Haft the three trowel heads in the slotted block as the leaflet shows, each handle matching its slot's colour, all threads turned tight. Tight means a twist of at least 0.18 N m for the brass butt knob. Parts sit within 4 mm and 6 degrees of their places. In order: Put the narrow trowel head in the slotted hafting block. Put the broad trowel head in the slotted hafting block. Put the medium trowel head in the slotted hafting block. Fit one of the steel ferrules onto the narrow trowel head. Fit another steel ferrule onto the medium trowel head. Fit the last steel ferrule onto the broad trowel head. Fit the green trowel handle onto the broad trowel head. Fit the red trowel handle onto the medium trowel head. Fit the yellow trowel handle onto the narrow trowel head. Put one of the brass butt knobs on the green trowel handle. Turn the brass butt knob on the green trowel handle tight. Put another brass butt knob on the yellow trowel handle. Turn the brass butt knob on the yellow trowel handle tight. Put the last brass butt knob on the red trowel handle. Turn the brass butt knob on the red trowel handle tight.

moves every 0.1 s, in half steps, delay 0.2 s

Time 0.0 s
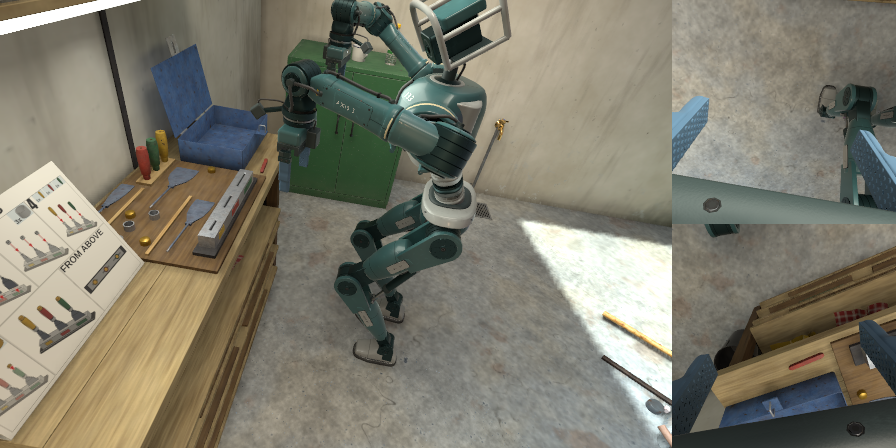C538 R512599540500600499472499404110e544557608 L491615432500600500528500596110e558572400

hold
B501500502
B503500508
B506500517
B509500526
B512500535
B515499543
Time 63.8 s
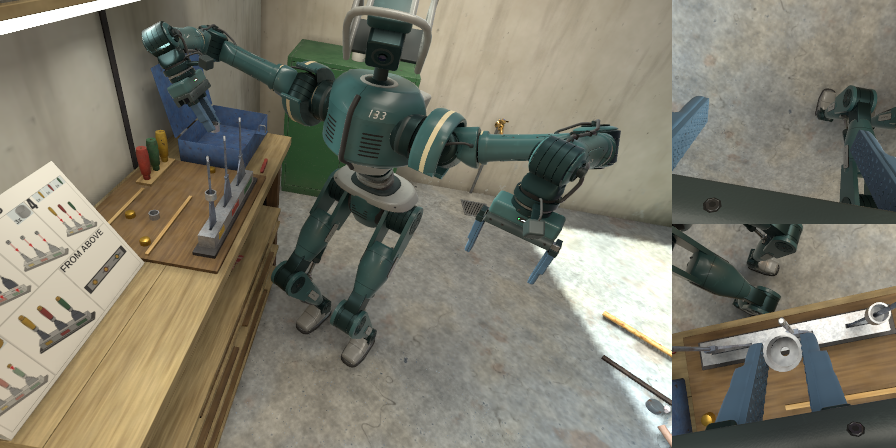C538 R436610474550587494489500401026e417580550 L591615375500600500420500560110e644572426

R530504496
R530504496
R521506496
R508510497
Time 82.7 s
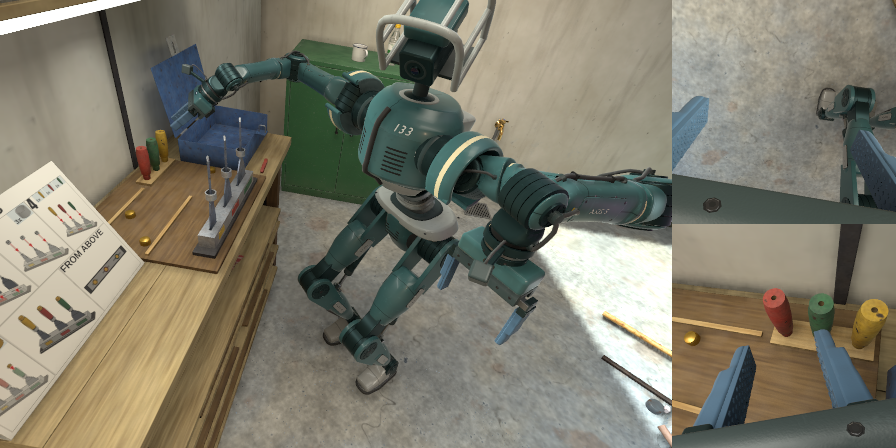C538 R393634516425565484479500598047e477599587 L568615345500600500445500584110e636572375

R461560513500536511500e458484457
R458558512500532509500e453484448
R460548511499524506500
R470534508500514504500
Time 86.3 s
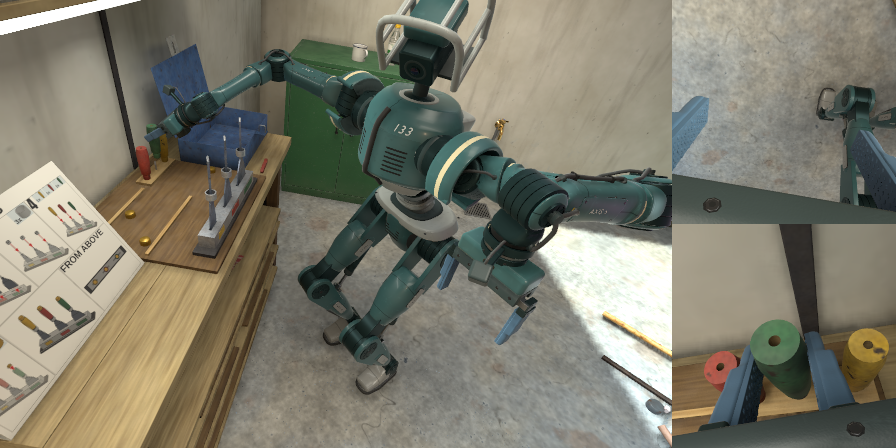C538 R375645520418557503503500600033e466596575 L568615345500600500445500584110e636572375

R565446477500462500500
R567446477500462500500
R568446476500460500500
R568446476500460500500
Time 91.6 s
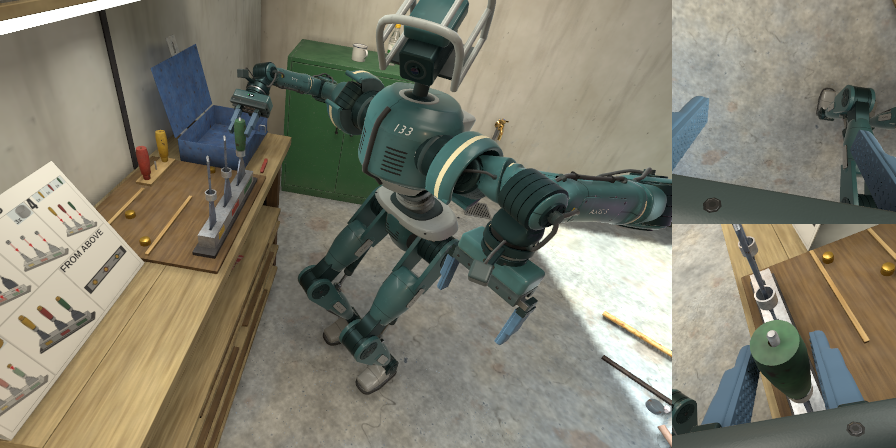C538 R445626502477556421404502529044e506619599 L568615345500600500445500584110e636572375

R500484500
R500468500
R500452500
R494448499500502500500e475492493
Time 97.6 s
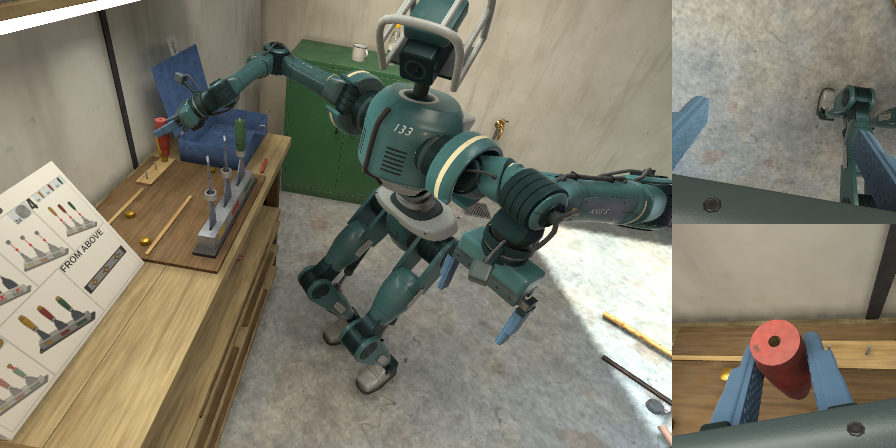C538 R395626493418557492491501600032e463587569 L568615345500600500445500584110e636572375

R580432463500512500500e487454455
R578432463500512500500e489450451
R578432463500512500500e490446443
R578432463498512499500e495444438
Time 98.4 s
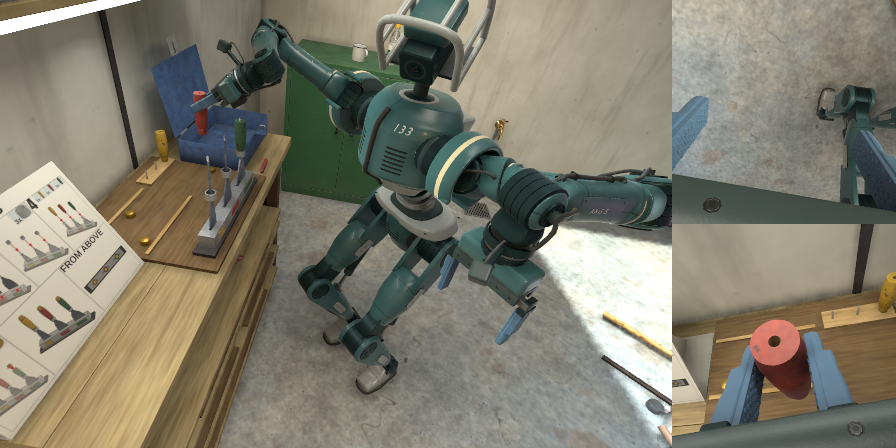C538 R426599479418557505506501600032e460569551 L568615345500600500445500584110e636572375

R525494489500504500500e513468480
hold
R503502497
hold
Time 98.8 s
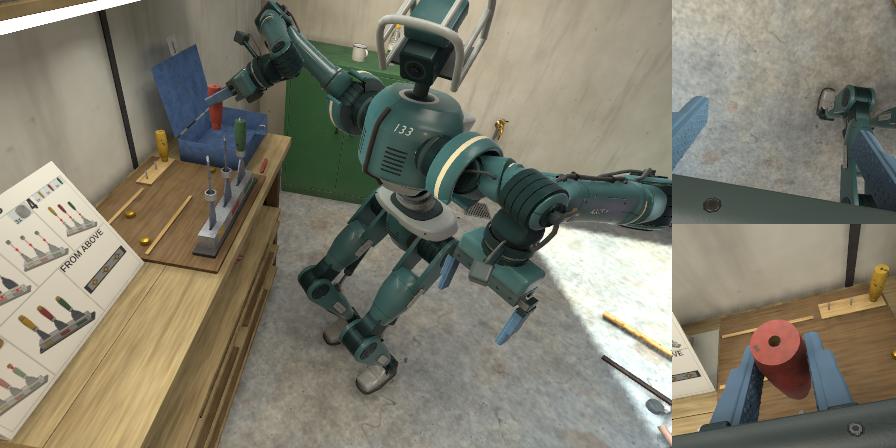C538 R435594475418557509512501599032e464557543 L568615345500600500445500583110e636572375

hold
R508504497e505492498
R517508497e509486495
R521508496e509484491
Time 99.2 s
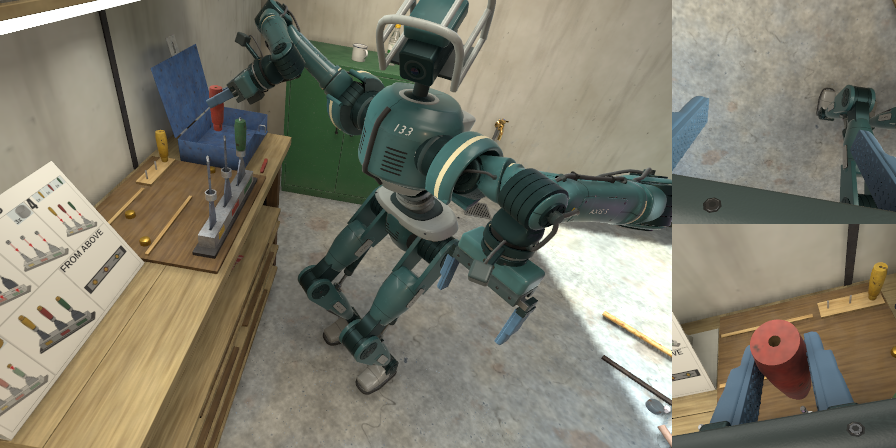C538 R436594475418557509512501599032e464557543 L568615345500600500445500584110e636572375

R517508497e508484493
R510510498e509486495
R505512498e508488497
R501512498e507490499
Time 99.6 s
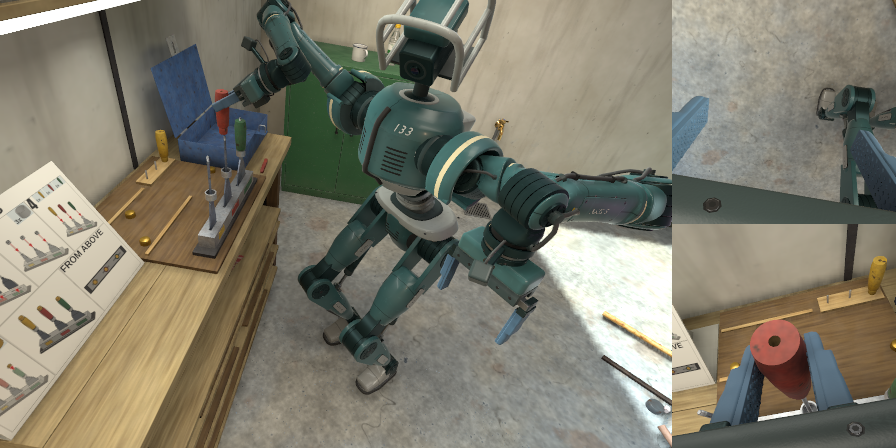C538 R439596474418557509512501599032e465554541 L568615345500600500445500583110e636572375

R500510500e507490499
R500510500e504494500
R500510500
R500506500500498500500
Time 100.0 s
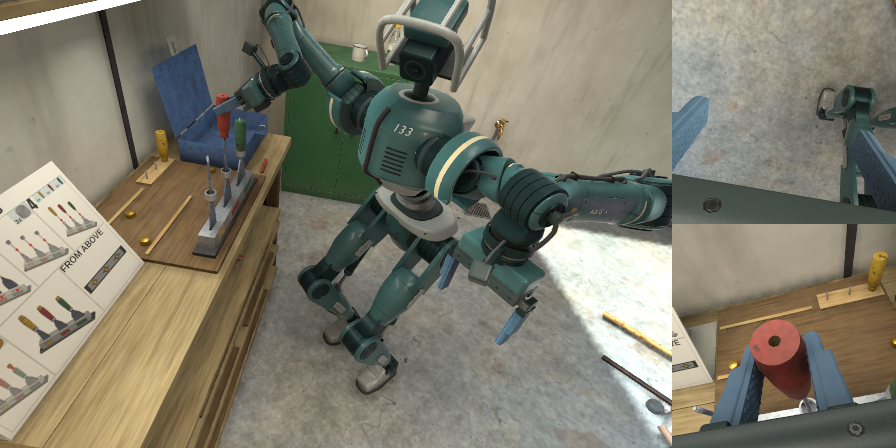C538 R440598474418557510512501599032e467552540 L568615345500600500445500584110e636572375

hold
hold
hold
R500512500
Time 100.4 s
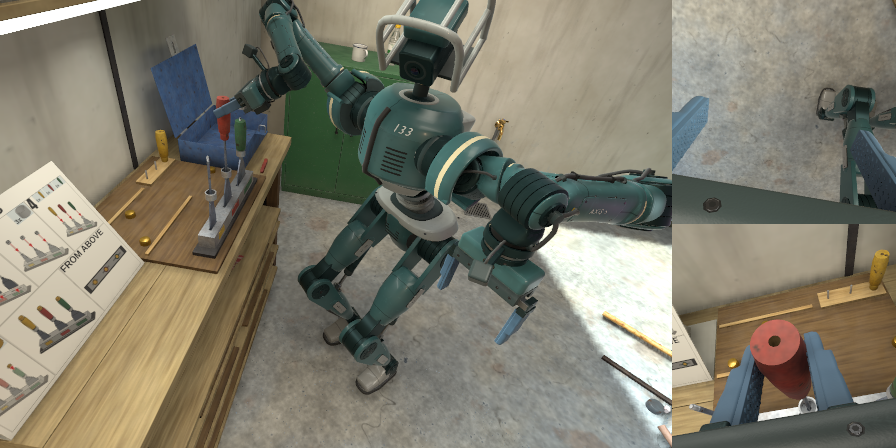C538 R440599474418557509511501599032e467552541 L568615345500600500445500584110e636572375

R498528499498500499500
R498550499
R497564501
R500574500
R500572500e483520475
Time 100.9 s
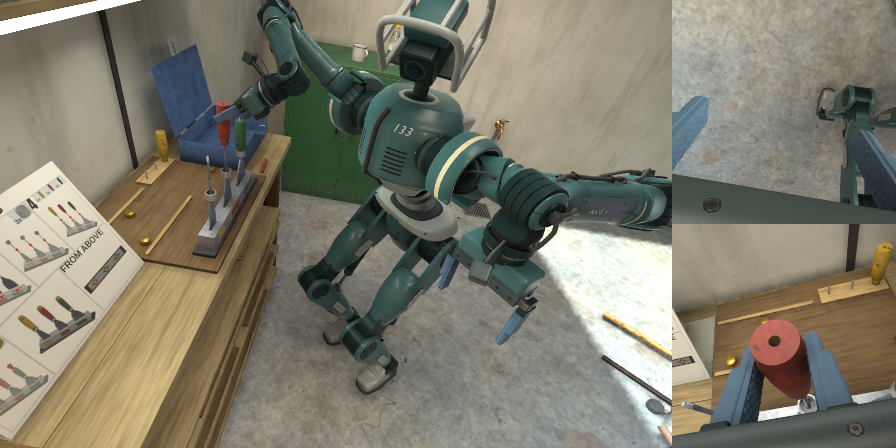C538 R439607474418557509512501599032e464556539 L568615345500600500445500584110e636572375

R503560499499500497500e486516476
R503546499e488514484
R500536500
R500530500
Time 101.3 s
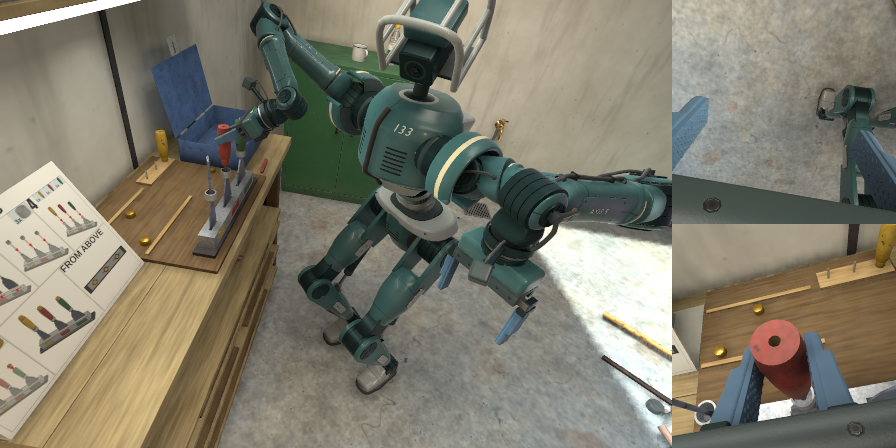C538 R439619474419557509512501599032e461559535 L568615345500600500445500584110e636572375

R501522498
R501518498
R500510500
R500504500
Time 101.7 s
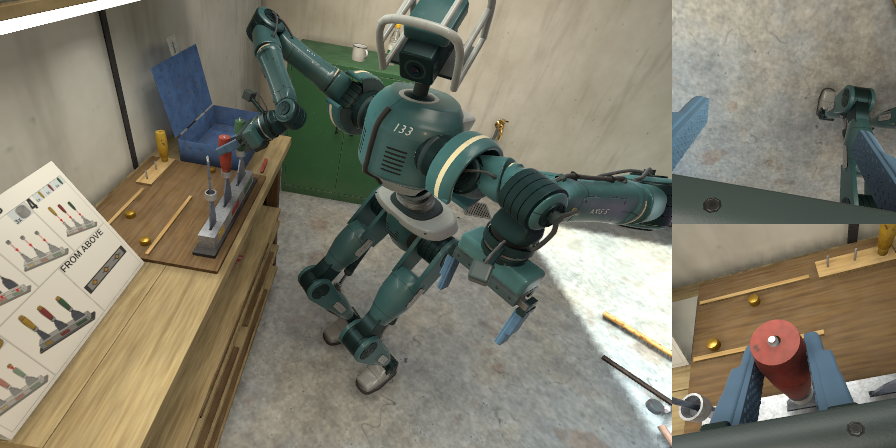C538 R439626474419558509512501599032e459562532 L568615345500600500445500584110e636572375

hold
hold
R498504499500500500513
hold
hold
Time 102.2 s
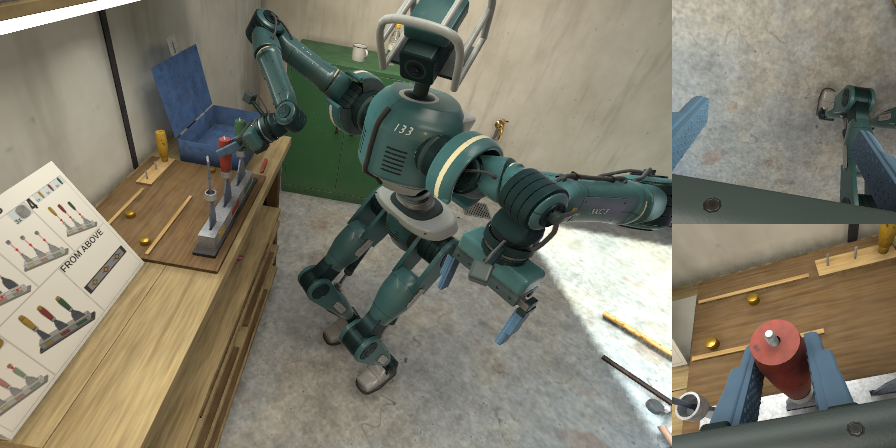C538 R439627474419558509512501599032e459562532 L568615345500600500445500584110e636572375

R500498500
R502492501
R500480500
R500466500
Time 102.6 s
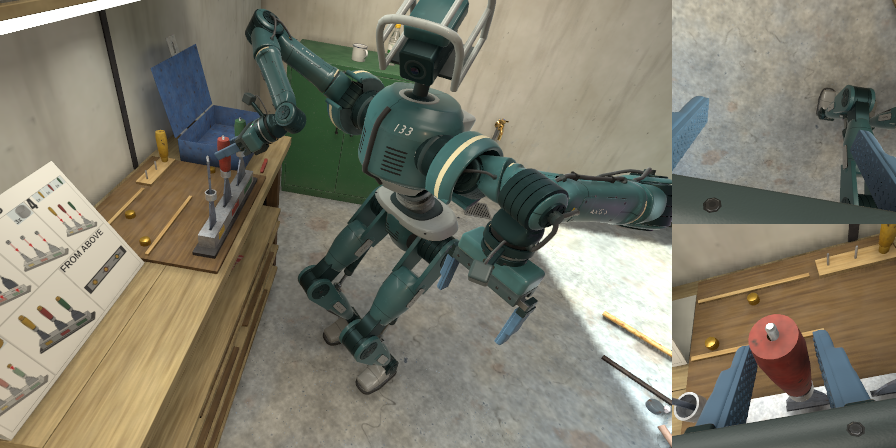C538 R439627474419558509512501599045e459562532 L568615345500600500445500584110e636572375

R500452500
R496452505500502500500
R486464511500506500500e513486521
R466478527500514500503e508494526
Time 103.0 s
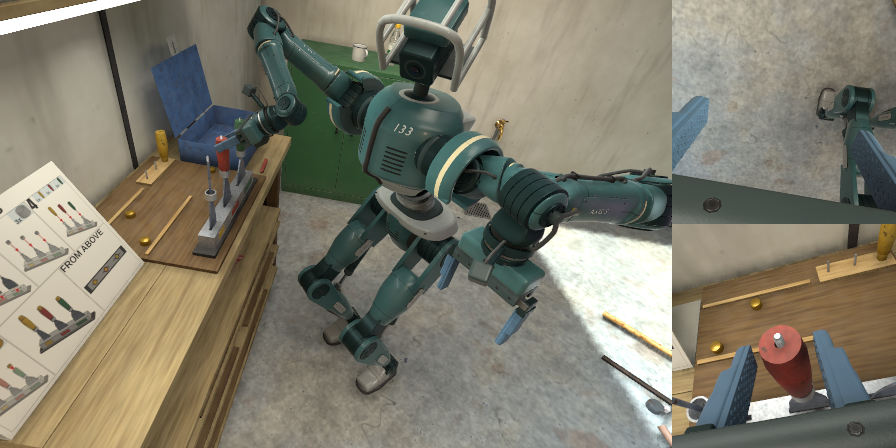C538 R439619474419558509512501599045e461559536 L568615345500600500445500584110e636572375

R445484545500524500500e503506532
R427490561500532500500e499514537
R416496570502536501500e496518533
R412502574502538501500e495520526
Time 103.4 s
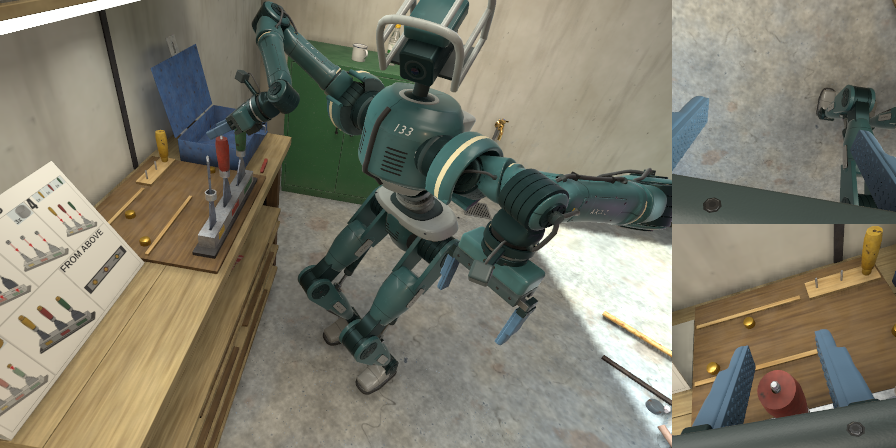C538 R431614481421558519524502597048e462560542 L568615345500600500445500584110e636572375

R414512573500540500500
R416524570500540500500
R420536567502538501500
R422548566502538501500
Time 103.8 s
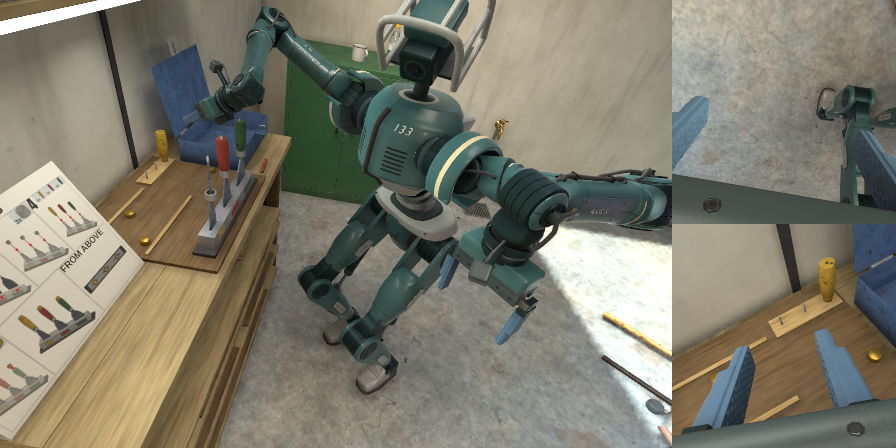C538 R415615494428558538547501588048e461563546 L568615345500600500445500584110e636572375

R425558565500536500500
R429566560500536500500e475550482
R433572557502536501500e472558474
R436578555502536501500e472568470
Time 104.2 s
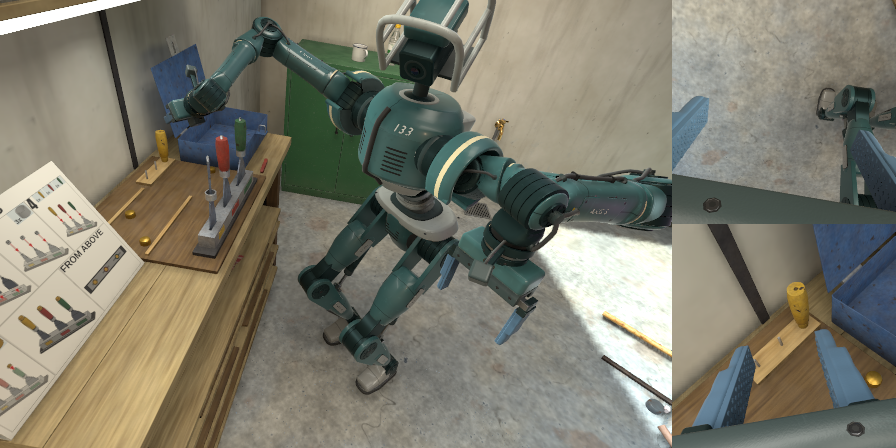C538 R397626510443558558571501570048e456573544 L568615345500600500445500584110e636572375

R442582551500536500500e475570463
R449582550500532500500
R458572545500524500500
R469554539500516500500e491548481
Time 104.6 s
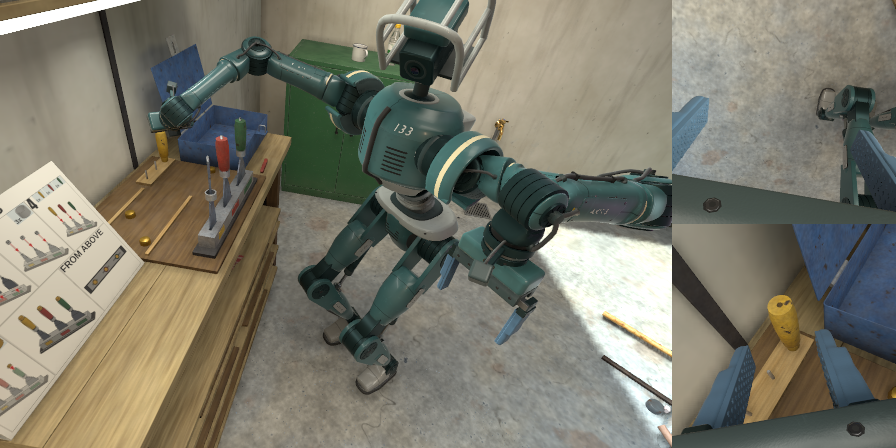C538 R384642522461558572588500548048e451587537 L568615345500600500445500584110e636572375

R479536528e496538498
R489520515
hold
R500500500
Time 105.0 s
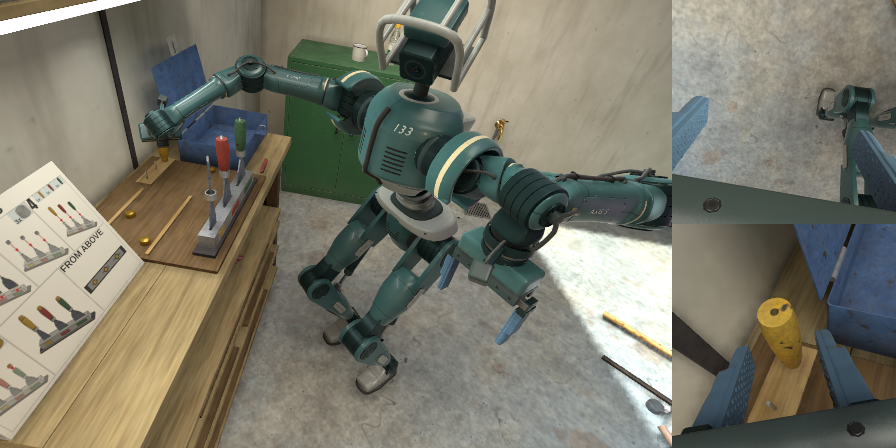C538 R378652530468558575592500539048e449594535 L568615345500600500445500584110e636572375

hold
hold
R494506508
R487512518
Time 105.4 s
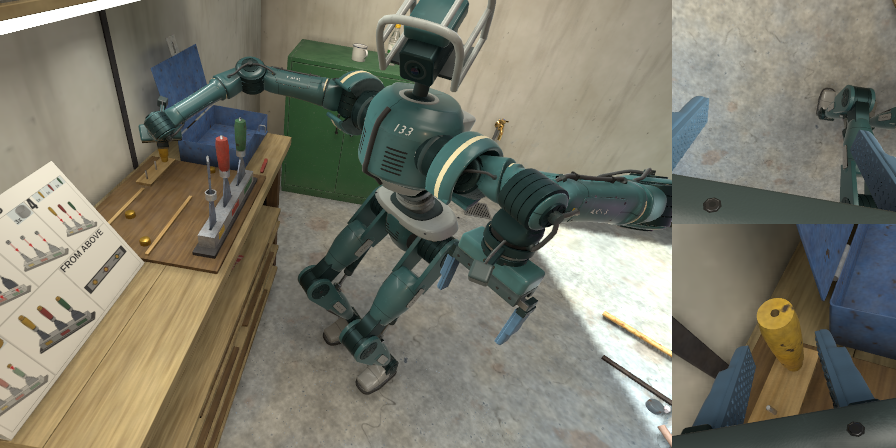C538 R378652530467558575592500540048e449594535 L568615345500600500445500584110e636572375

R483522532
R483530538
R486526535
R490518522
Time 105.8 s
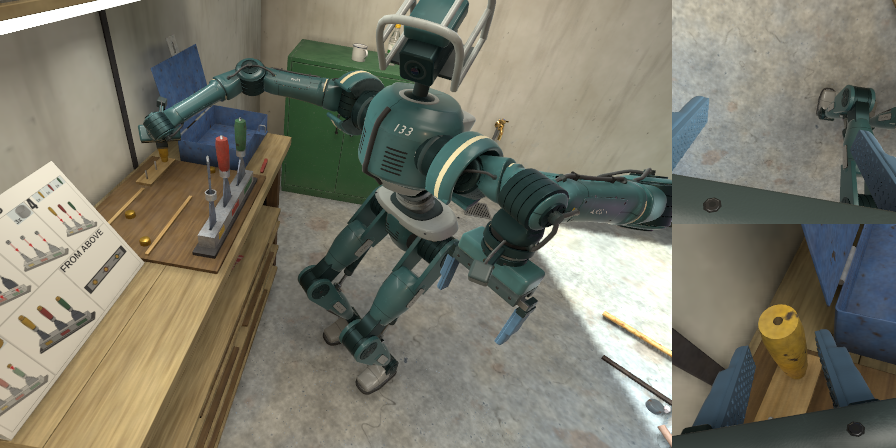C538 R376654533467558575592500540048e449596535 L568615345500600500445500584110e636572375

R495508511
hold
hold
hold
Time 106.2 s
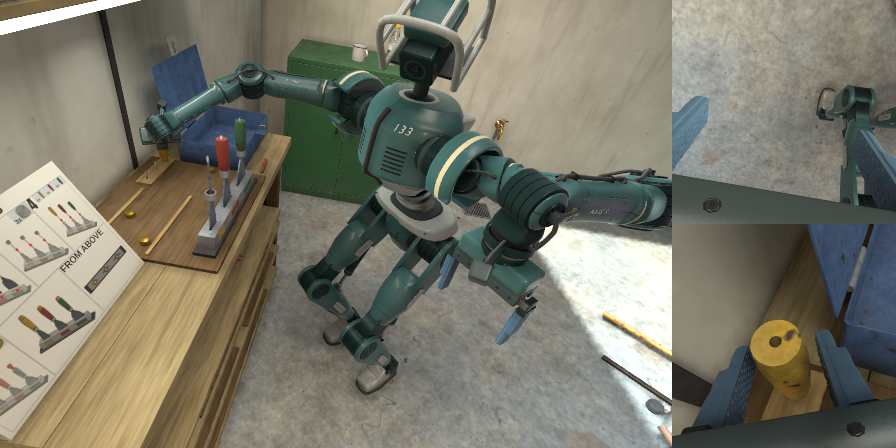C538 R374658539467558575592500540048e450599537 L568615345500600500445500584110e636572375

R500500500500502500460
R500500500500502500460
R500500500500500500460
R500500500500500500464
hold
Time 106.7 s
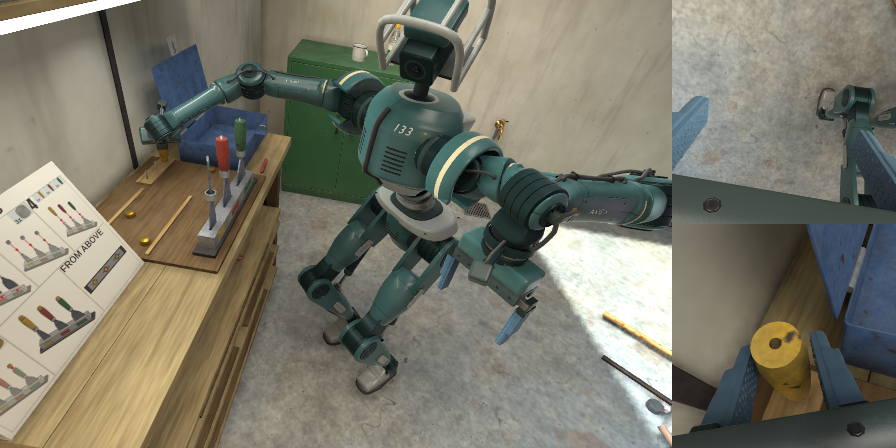C538 R374658539468557575592500539033e449599536 L568615345500600500445500584110e636572375

hold
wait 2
R500488500
R500474500
R500458500
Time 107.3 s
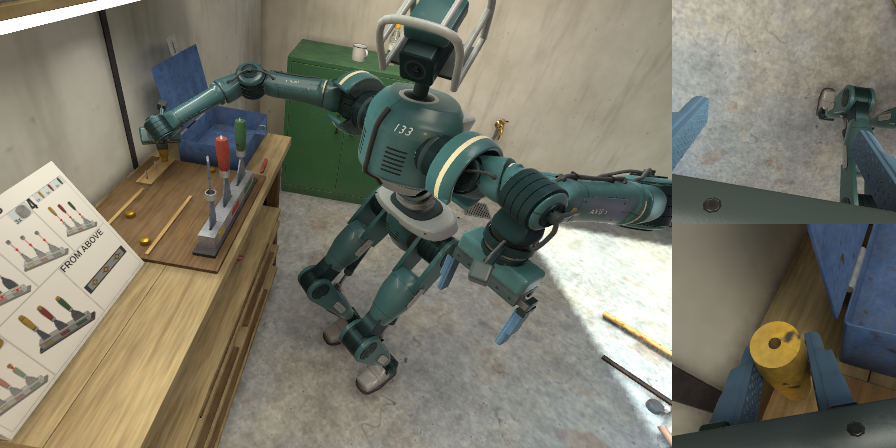C538 R374658539468557575592500539032e450598537 L568615345500600500445500584110e636572375

R501454498
R505458489500496500500
R513464475500492500500
R527460455502486501500
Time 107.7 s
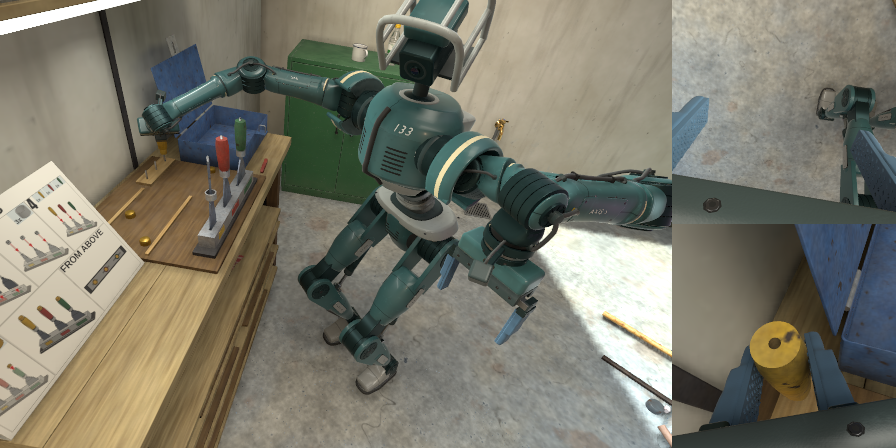C538 R374649538467558575592500540032e450594539 L568615345500600500445500584110e636572375

R539454438500480500500
R549448425500474500500
R551446420500472500500
R554446414500472500500e508462501
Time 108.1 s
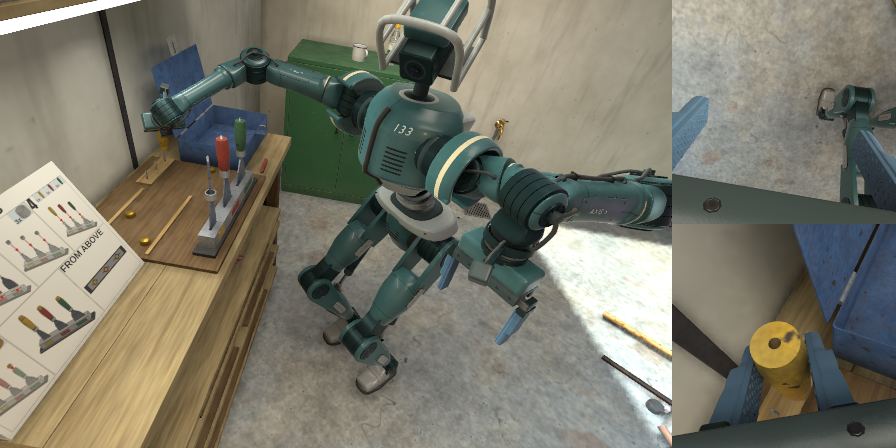C538 R380641528459557571586500550032e451589542 L568615345500600500445500584110e636572375

R554446414500474500500e508462493
R554446413500472500500e508462488
R554446414500472500500
R554444413500472500500
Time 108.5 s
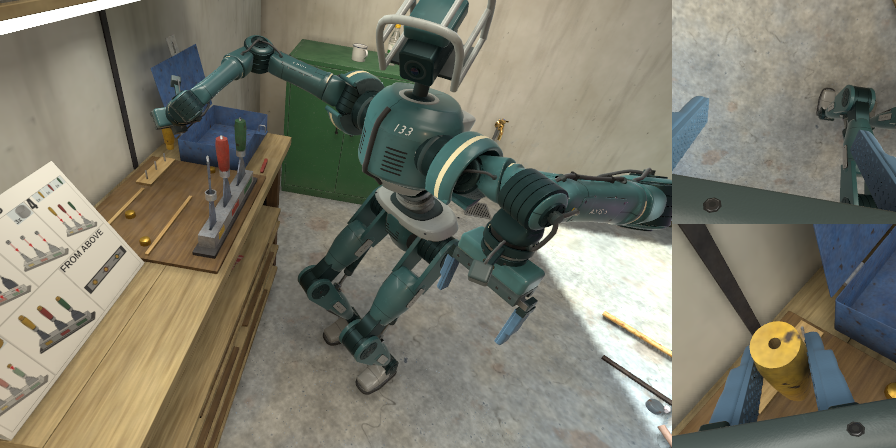C538 R393629508443557559572500569032e453580543 L568615345500600500445500584110e636572375

R554446414500472500500
R554446413500472500500
R554446413500472500500
R554446413500472500500e512460459
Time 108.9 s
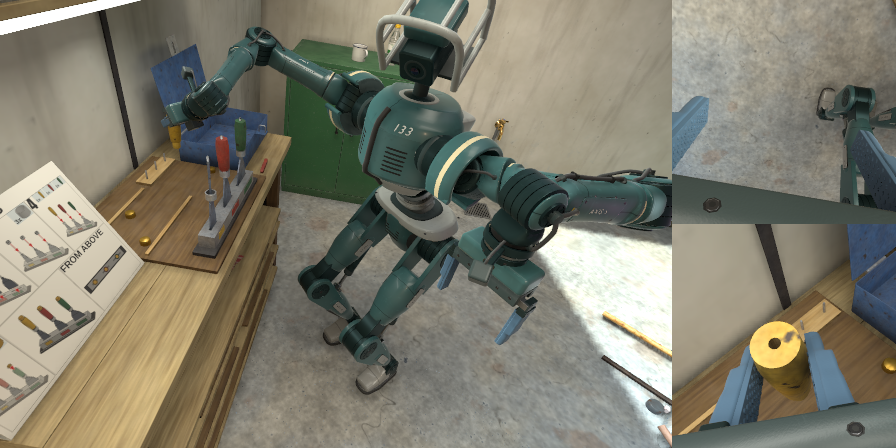C538 R403619492434557548559500581032e454575539 L568615345500600500445500584110e636572375

R554446413501472498500e521444457
R554446413500472500500e524446456
R556446413498472499500e521458457
R556448413498472499500e528456458
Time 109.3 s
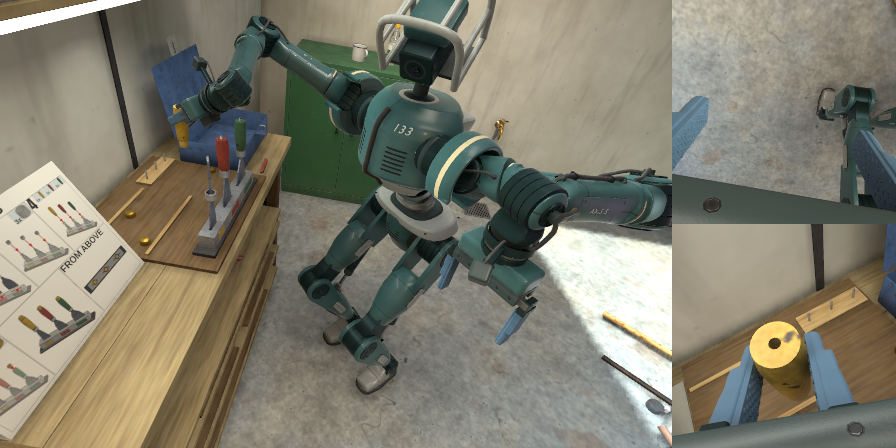C538 R414607474425557534541500591032e457566531 L568615345500600500445500584110e636572375

R555448415500472500500e535450456
R551456420500474500500e530462458
R544466432500478500500e520476465
R530484452500484500500
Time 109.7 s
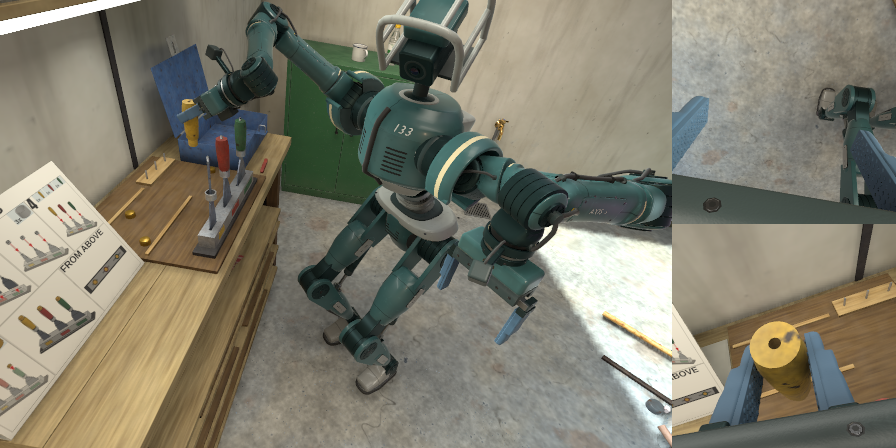C538 R427595454420557516520500598032e464554520 L568615345500600500445500584110e636572375

R519496471500490500500
R508502486
R502502496500498500500
R500500500
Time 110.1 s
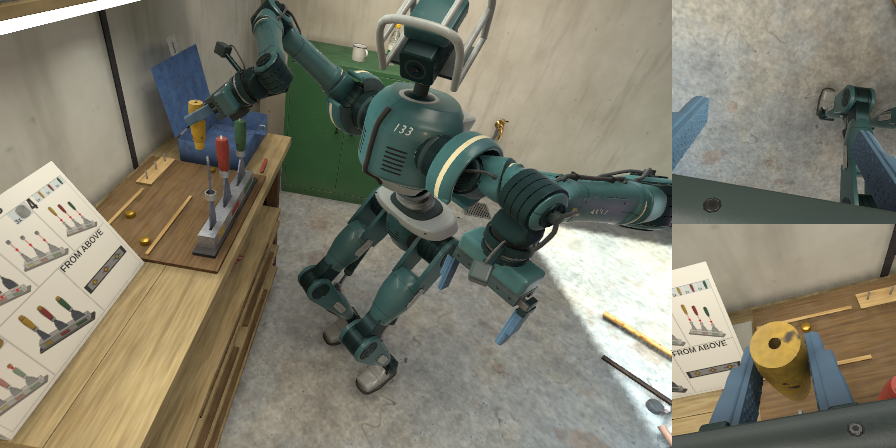C538 R432593447419557510512500599032e466553516 L568615345500600500445500584110e636572375

hold
hold
R508504497
R517510497
R520512496
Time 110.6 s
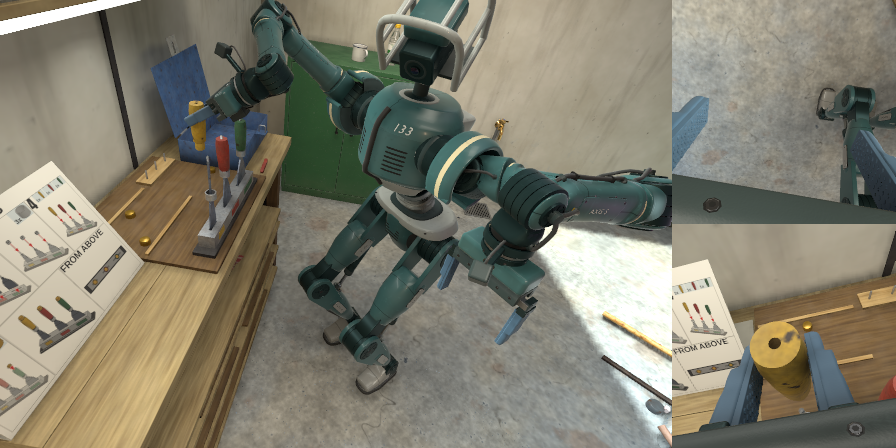C538 R432594447419557510512500599032e466553516 L568615345500600500445500584110e636572375

R517510497
R510510498
R504512500
R500512500
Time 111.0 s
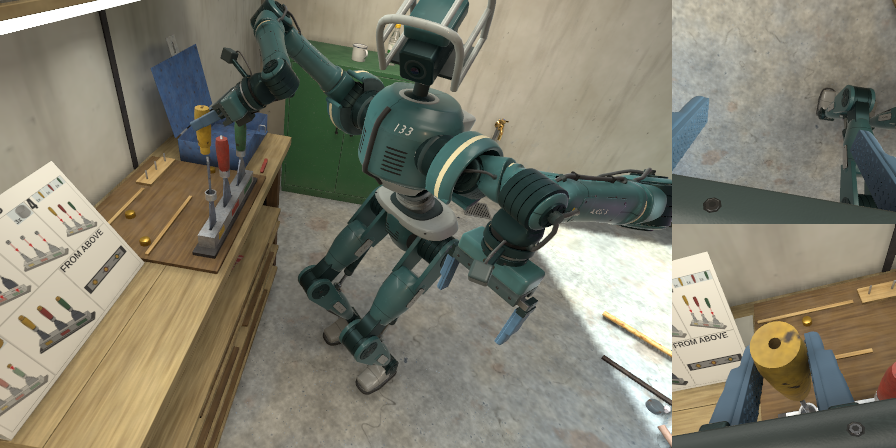C538 R435596446419557510512500599032e466553514 L568615345500600500445500584110e636572375

R500512500
R500510500
R500510500
hold
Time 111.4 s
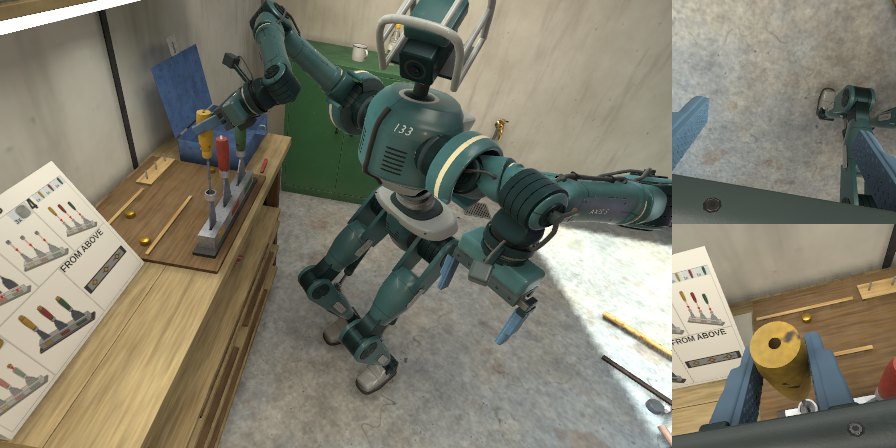C538 R436598446419557510512500599032e465554513 L568615345500600500445500584110e636572375

hold
hold
R500512500498500499500
R500526500
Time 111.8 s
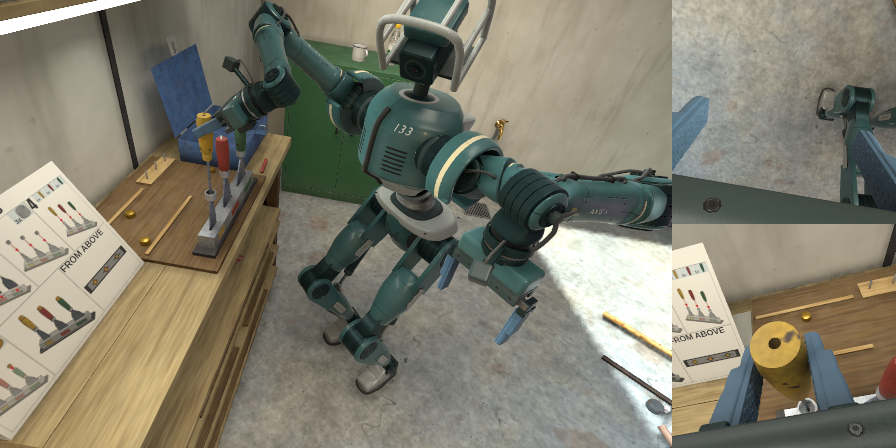C538 R436599446419557510512500599032e465554513 L568615345500600500445500584110e636572375

R499548502
R500564500
R500574500
R500574500e489524484
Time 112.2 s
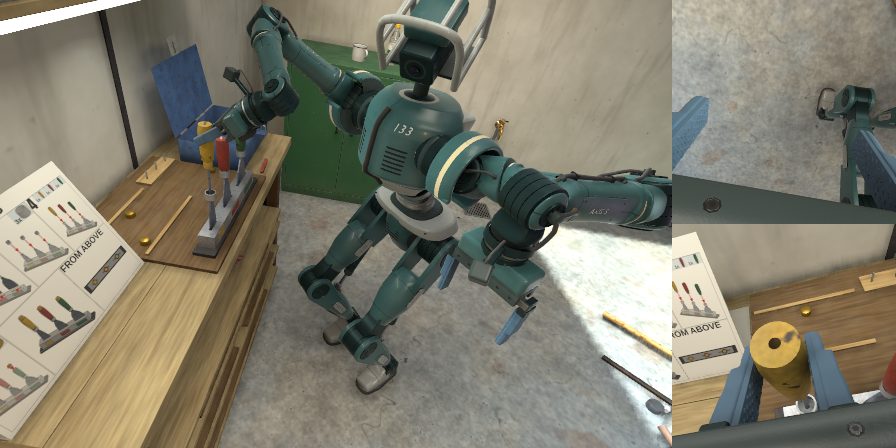C538 R436608446419558509512501599032e463558512 L568615345500600500445500584110e636572375

R500562500
R501546498
R500534500
R500528500
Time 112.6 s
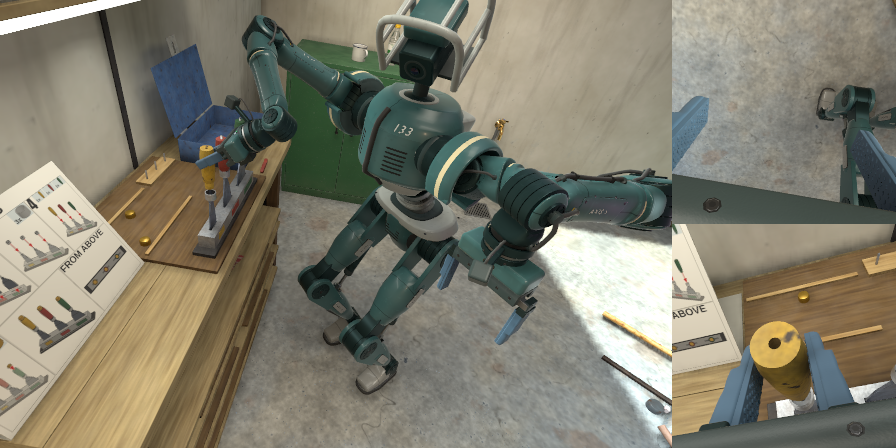C538 R435620446419557509512501599032e461562509 L568615345500600500445500584110e636572375

R500522500
R500518500
R500510500
hold
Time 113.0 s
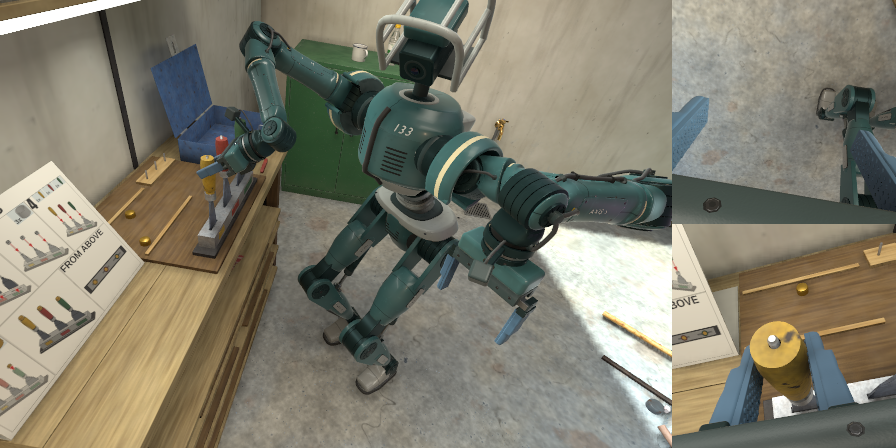C538 R435626446419558509512501599032e460566507 L568615345500600500445500584110e636572375

hold
hold
R500502500498500499513
hold
hold
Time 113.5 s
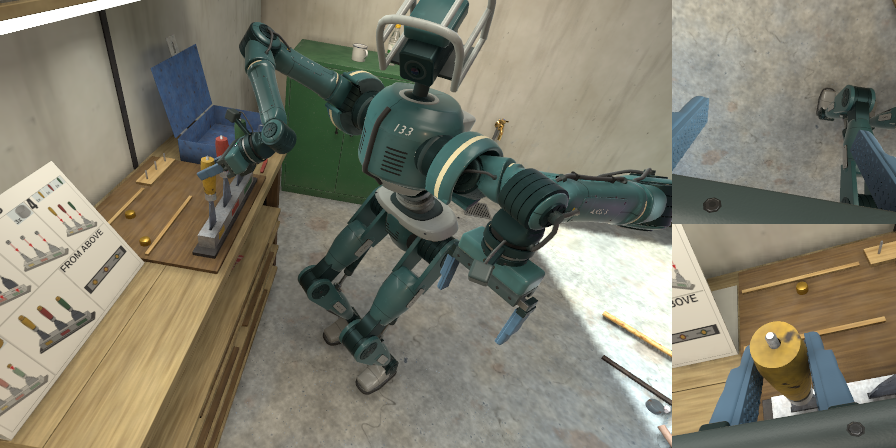C538 R435627446419557509512501599032e460566507 L568615345500600500445500584110e636572375

R500500500
R500494500
R500482500
R500462500
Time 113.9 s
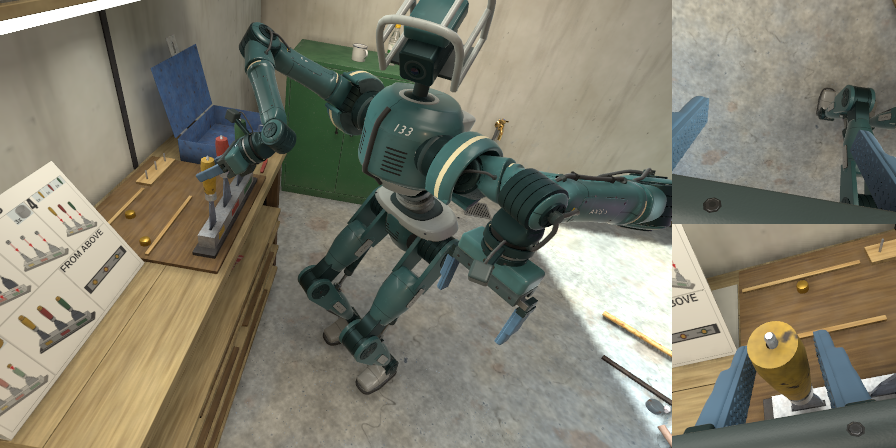C538 R435627446419558509512501599045e460566507 L568615345500600500445500584110e636572375

R500444500
R498432504502496496497
R496428509501488492500
R492436523499480488500
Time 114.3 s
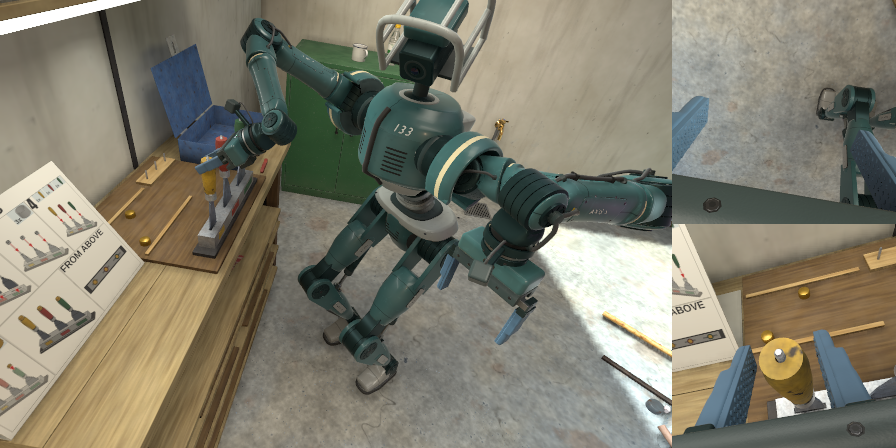C538 R436620446419558509512501599045e461563509 L568615345500600500445500584110e636572375

R489450539499474487500e499484596
R484466561501472483500
R478480578502470481500
R473490591503468479500
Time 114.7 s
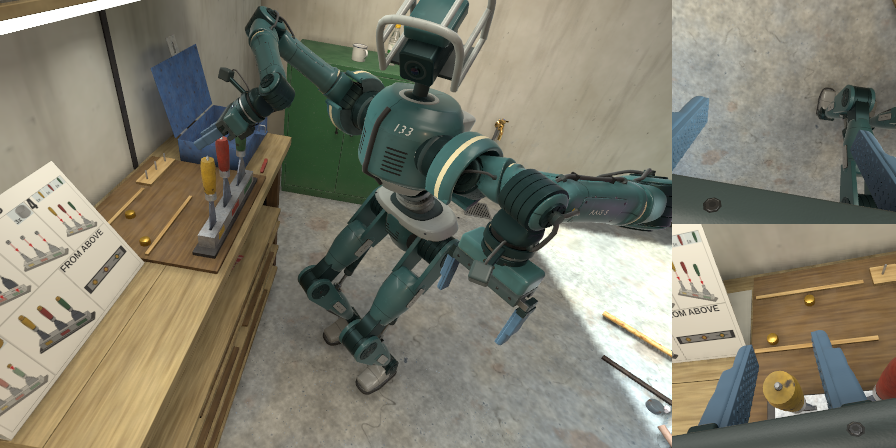C538 R434607450423564498499501600042e461558524 L568615345500600500445500584110e636572375

R472500597505466480500
R472504601506466481500
R472504606508466482500
R472504606508468482500e538562600
